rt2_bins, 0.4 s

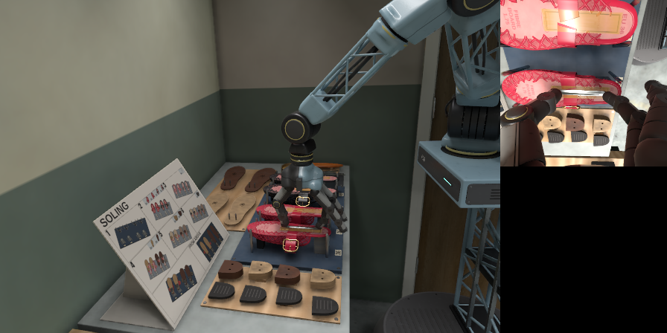R 571 188 95, 0 0 -100, -99 16 0, 75, tips 0 -52 176, 30 110 167, 0 46 178, -30 112 167. Camera 593 1146 604, 12 -94 -33, -99 -10 -6

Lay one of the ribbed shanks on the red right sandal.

0 128 128 127 128 128 128 154 128 128 128 128 129 128 128 130 129 128 128 128
